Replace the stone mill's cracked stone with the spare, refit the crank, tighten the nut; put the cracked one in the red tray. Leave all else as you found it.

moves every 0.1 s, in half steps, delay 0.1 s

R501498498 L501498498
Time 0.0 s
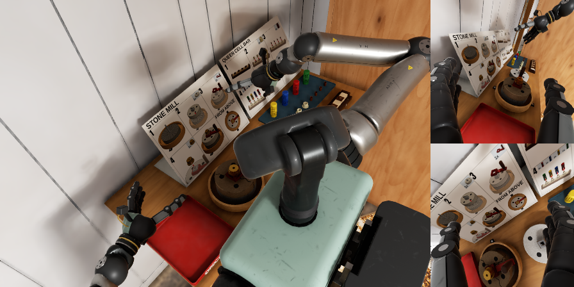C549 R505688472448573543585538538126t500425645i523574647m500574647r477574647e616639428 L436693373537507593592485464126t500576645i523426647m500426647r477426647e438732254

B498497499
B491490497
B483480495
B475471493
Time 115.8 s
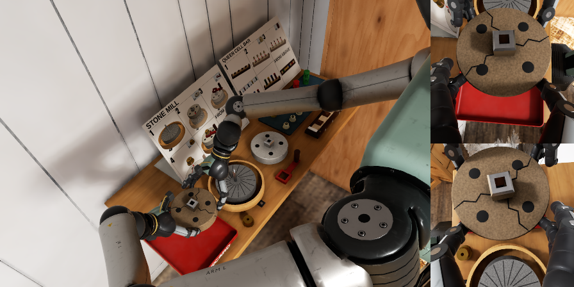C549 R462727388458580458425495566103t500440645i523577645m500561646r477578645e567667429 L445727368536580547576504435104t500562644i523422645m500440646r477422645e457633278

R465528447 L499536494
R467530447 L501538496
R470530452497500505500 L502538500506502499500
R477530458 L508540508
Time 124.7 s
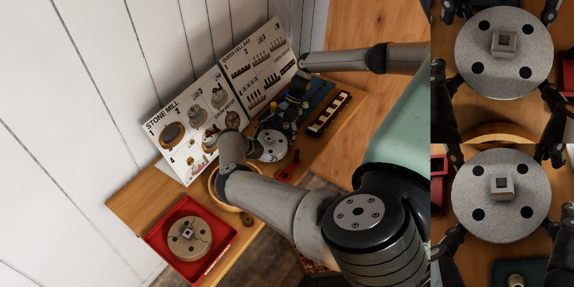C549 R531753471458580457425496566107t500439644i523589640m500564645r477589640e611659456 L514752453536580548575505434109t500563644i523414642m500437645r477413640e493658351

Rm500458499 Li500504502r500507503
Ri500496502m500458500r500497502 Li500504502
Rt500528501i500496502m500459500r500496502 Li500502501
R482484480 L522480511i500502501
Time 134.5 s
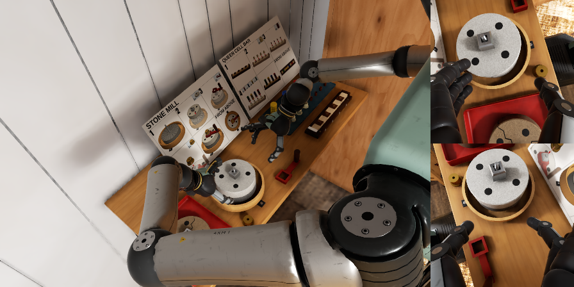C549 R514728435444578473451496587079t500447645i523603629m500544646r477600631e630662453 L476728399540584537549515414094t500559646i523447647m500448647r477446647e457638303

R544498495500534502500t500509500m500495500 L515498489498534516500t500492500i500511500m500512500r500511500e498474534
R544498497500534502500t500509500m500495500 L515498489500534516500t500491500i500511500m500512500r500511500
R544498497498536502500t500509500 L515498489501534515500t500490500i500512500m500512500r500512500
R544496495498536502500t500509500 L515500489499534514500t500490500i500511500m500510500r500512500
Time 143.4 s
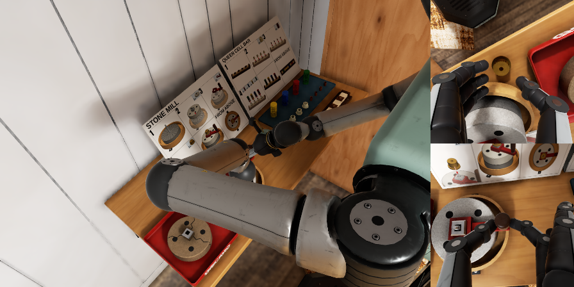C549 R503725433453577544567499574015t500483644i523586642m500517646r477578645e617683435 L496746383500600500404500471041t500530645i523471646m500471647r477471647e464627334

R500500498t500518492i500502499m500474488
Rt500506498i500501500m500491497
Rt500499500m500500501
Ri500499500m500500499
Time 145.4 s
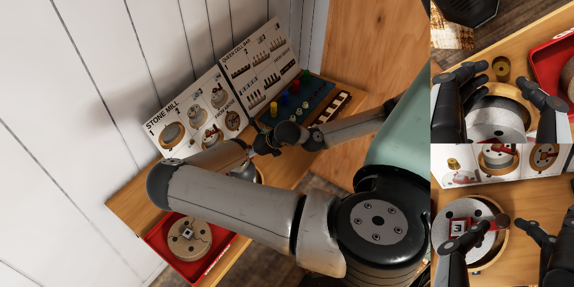C549 R502725433453577543567499574036t500472645i523597634m500526646r477602629e617688426 L496745383500600500404500471041t500530645i523471646m500471647r477471647e464627334

R508486493t500494500m500505500e492502498 L502510498t500495500i500504500m500505500r500505500
R512470492t500494500m500506500e494484527 L500524498
R522456495 L500538498t500495500i500504500m500505500r500505500
R533446501 L500546500500500498500t500495500i500504500m500505500r500505500e512530509
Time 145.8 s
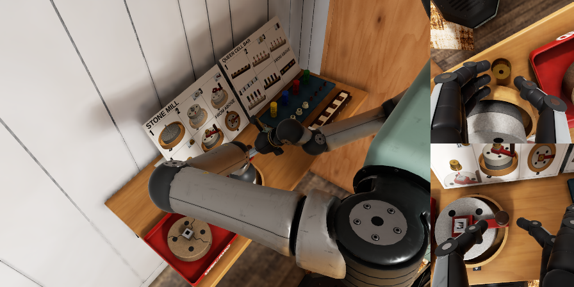C549 R504721432453576544567499574045t500468645i523596635m500531647r477602629e616688426 L496749382500600500404500471034t500526645i523474646m500475647r477475646e465629334

R548456525498500500500 L500542498t500495500i500504500m500505500r500505500e510524508
R560468550498498498500 L500528498t500495500i500504500m500505500r500505500
R570478563498498498500 L501514496t500499500i500504500m500501500r500505500
R571478569 Lt500500499i500504500r500505500
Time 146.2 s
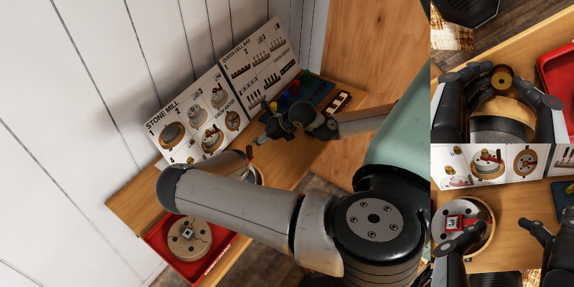C549 R515712440453577542566499575048t500466645i523596635m500532647r477602629e625688426 L496757383501600500404501471029t500523645i523479646m500477647r477481646e467634336

R571482569500500498500 Li500504500r500505500
R570484573 Li500504500r500505500
R568486571498502498500 Li500504500r500505500
R564486563 Lt500501500i500504500r500505500
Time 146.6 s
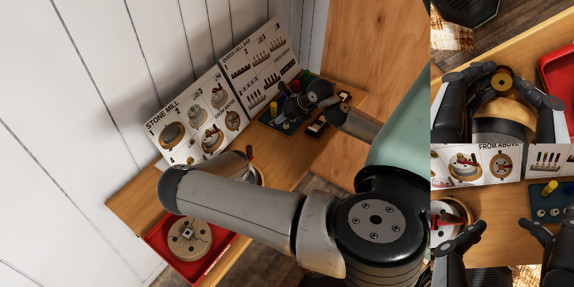C549 R531708456453578541566500575048t500466645i523596635m500532647r477602629e626699389 L496757383501600500404501471030t500524645i523483646m500477647r477486647e467634336

R548488550 Li500504500r500505500
R533492534 Li500504500r500505500
R516494518500500500500 Li500504500r500505500
Li500504500r500505500
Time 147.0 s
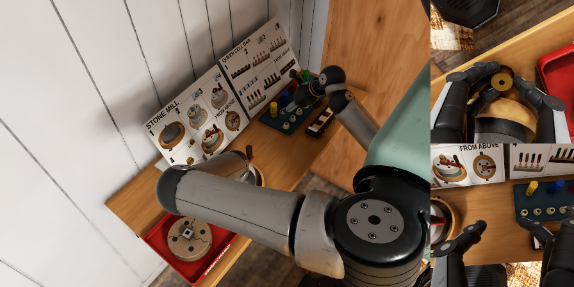C549 R540706466454579541566500575048t500466645i523596635m500532647r477602629e608699372 L496758383501600500404501471031t500525645i523487646m500477647r477492647e467634336

Li500504500
Li500504500
Li500504500
R500498498 Li500505500
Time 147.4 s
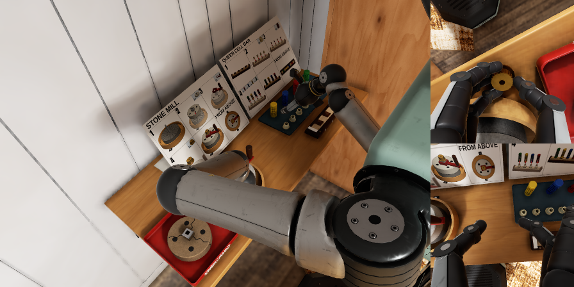C549 R540706467454579541566500575048t500466645i523596635m500532647r477602629e607699372 L496757383501600500404501471031t500525645i523492646m500477647r477495647e467634336

Lt500497499i500501499m500504499r500502499
Lt500493498i500501498m500505498r500504498
Lt500495499i500499499r500503499
L500490498t500494499i500500499m500505499r500503499
L500480498500498500500m500506499
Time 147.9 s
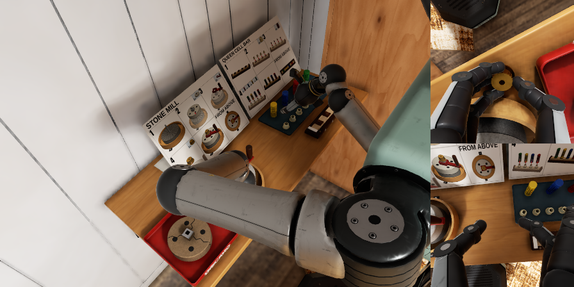C549 R540706467454579541566500575048t500466645i523596635m500532647r477602629e607699372 L496757382501600500404501471029t500523644i523494645m500477647r477498646e467634336

L502468498500492500500t500493498i500501500
L502458498500486500500t500493498i500502500m500508498r500502499
L502444498500478500500t500492498m500509498r500502499
L500432498500470502500t500492497i500503499m500510497r500503499
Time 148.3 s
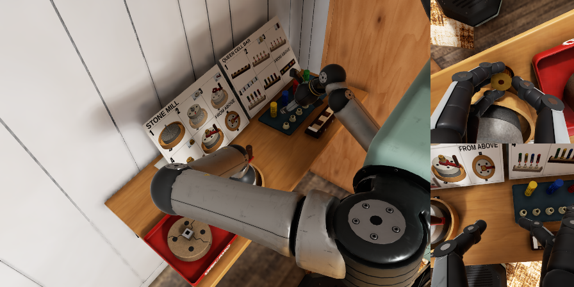C549 R540706467454579541566500575048t500466645i523596635m500532647r477602629e607699372 L496750382501600500407501464028t500522644i523495645m500477647r477499645e465631334

L500434498500466500500t500490497m500511497
L500440500500464500500i500503499m500512496e490470490
Re511502517 L500444498498462500500t500490497e492470492
L502444498498462500500m500513496
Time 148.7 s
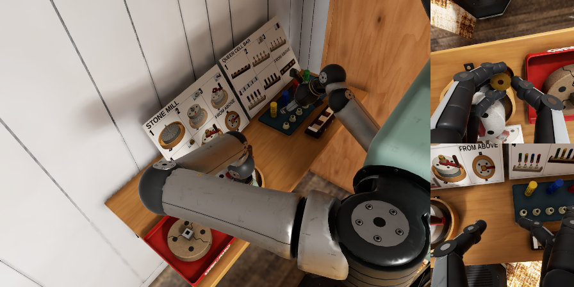C549 R540706466454579541566500575048t500466645i523596635m500532647r477602629e607699372 L495736382500600500420500441027t500521644i523497644m500476647r477501645e462624330

L502448500500464500500t500490497m500514496
L499452504500464500500
L500460508500462500500
L499468514500464500500
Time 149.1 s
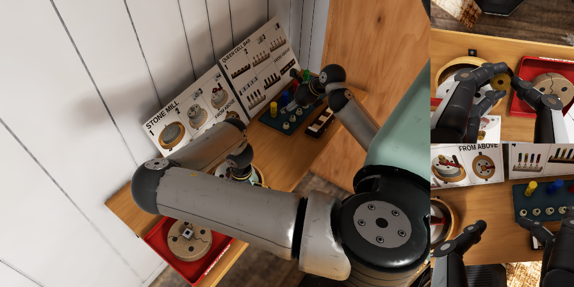C549 R540706467454579541566500575048t500466645i523596635m500532647r477602629e607699372 L495725383500600500440501420027t500521644i523498644m500476647r477501645e461620328

L496480520500464500500
L496488526500464500500
L496494528498464500500
L493498529500464500500e511504523
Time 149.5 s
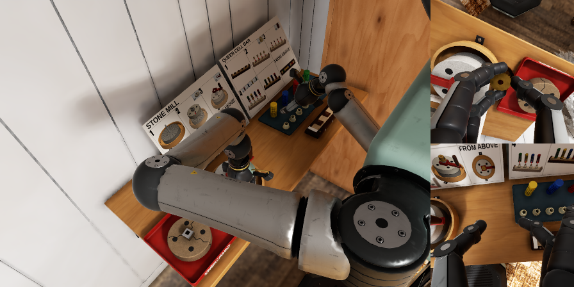C549 R540706467454579541566500575048t500466645i523596635m500532647r477602629e607699372 L494722388500600500464500407027t500520644i523498644m500476647r477501645e461619330

L495498530500462500500e513504525
L495498530500462500500e512506521
Re511504515 L495498530500464500500
L493498529500464500500
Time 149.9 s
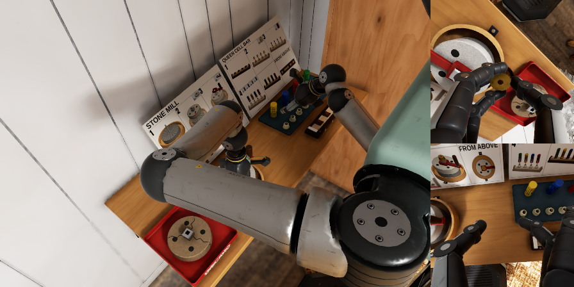C549 R540706467454579541566500575048t500466645i523596635m500532647r477602629e607698372 L493722395501600500492500400027t500520644i523498644m500476647r477501645e464620334

L493498531502464500500i500501500m500515495r500500501
L495498532502464502500
L493498529500462502500
L493498529500464500500
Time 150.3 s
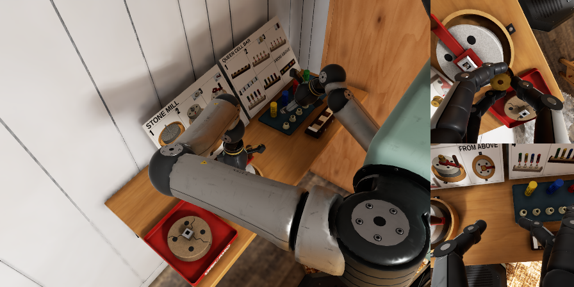C549 R540706467454579541566500575048t500466645i523596635m500532647r477602629e607698372 L491722402500600500520500402027t500520644i523498644m500476647r477501646e466622339

L493498529502464500500
L495498530502464500500
L493498529500464500500
L493498529500464500500
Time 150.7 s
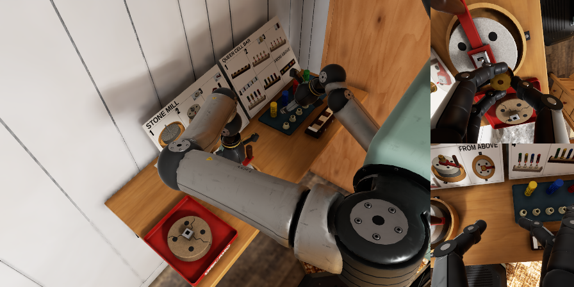C549 R540706467454579541566500575048t500466645i523596635m500532647r477602629e607698372 L489722409500600500547500411027t500521644i523498644m500476647r477501646e470625343

L495498530500464500500
L495498530500464500500
L494498525500468500500
L496502520500474500500
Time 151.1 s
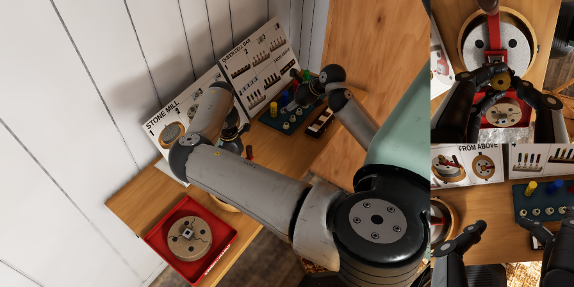C549 R540706467454579541566500575048t500466645i523596635m500532647r477602629e607698372 L487722416501600500569500428027t500521644i523498644m500476647r477501646e474627348

L500510510502484502500
L499518504502492502500e510506510
L500514500
hold
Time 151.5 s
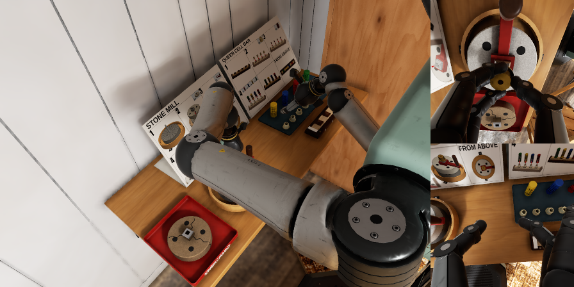C549 R540706467454579541566500575048t500466645i523596635m500532647r477602629e607699372 L487726419500600500576500435027t500521644i523499644m500476647r477501646e477628351

hold
hold
L503504497
L503510495
L503512495
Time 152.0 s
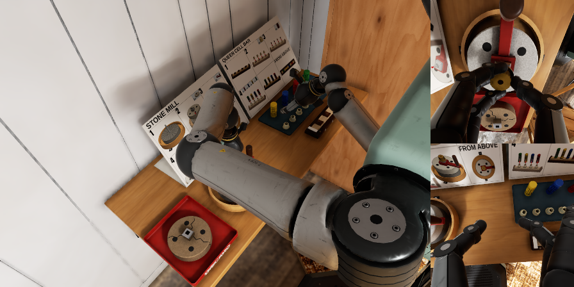C549 R540706467454579541566500575048t500466645i523596635m500532647r477602629e607699372 L487726419500600500576500435027t500521644i523499644m500476647r477501646e477629351

L503510497
L502510498
L500508498
L499504496500498500500
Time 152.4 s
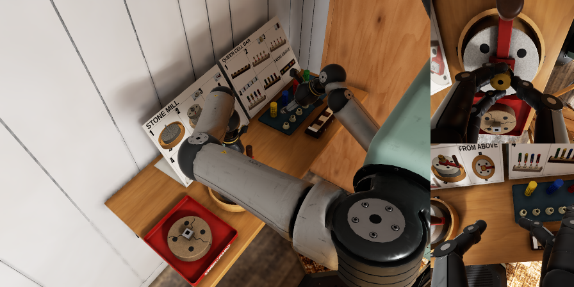C549 R540706467454579541566500575048t500466645i523596635m500532647r477602629e607699372 L488729419500600500576500435027t500521644i523499644m500477647r477501646e478630351

L499502496
Lt500489496m500515495
hold
L499500496500502500500
L499500496500508500500
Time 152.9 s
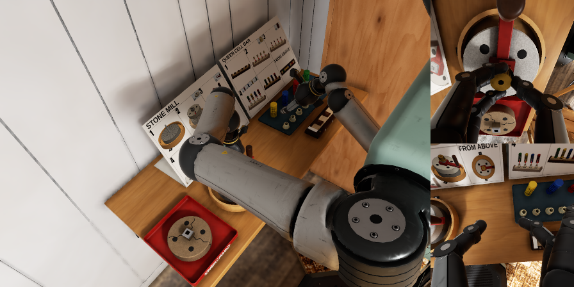C549 R540706467454579541566500575048t500466645i523596635m500532647r477602629e607699372 L488730419500600500577500436026t500521644i523499644m500477647r477501646e478631351

L497500495500516500500
L497500495500526500500
L497500495500538500500
L497500497500566500500
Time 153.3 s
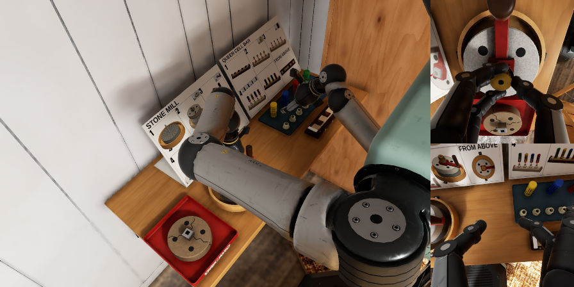C549 R540706467454579541566500575048t500466645i523596635m500532647r477602629e607699372 L488730419500600501568501427026t500521644i523499644m500477647r477501646e478630351

L497500497500596500500e505474513
L497500497500608500500
L496500499500610500500
L496500499500612500500e511470517
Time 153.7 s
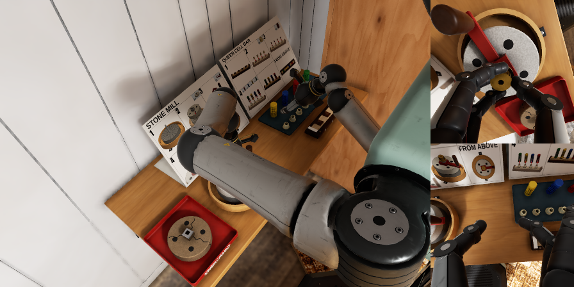C549 R540706467454579541566500575048t500466645i523596635m500532647r477602629e607699372 L487730419500600500512500401026t500521644i523499644m500477646r477501646e478625353

L496500501502612500500
L498500502502612500500
L498500502502610500500i500499501m500515496r500504498e514468520
L498500502502612500500e513474515
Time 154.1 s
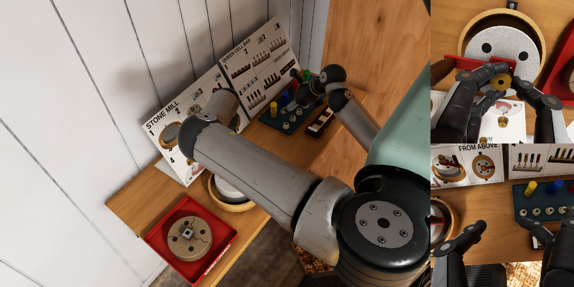C549 R540706466454579541566500575048t500466645i523596635m500532647r477602629e607699372 L487730419501600500434501425026t500521644i523499644m500477646r477501646e479619355

L500500502502612502500e510488510
L500500502502612502500e507498508
L502500502500610500500m500513496e507506506
L502500500500610500500m500516496e505506505
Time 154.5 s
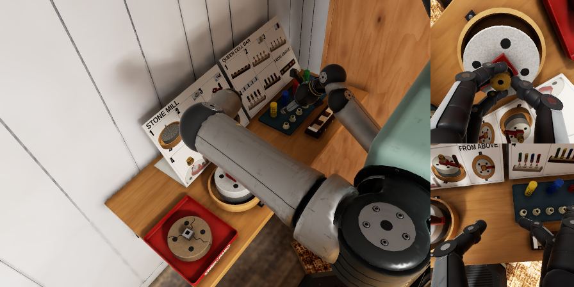C549 R540706466454579541566500575048t500466645i523596635m500532647r477602629e607699373 L487730419500600500400500499027t500520644i523498645m500476647r477504644e481615357

L502500500502612500500e503502503
L504500501502610500500e505500503
L504500499502610500500i500501499m500514496e503502503
Re507504514 L504500499502610500500m500515496e502504502
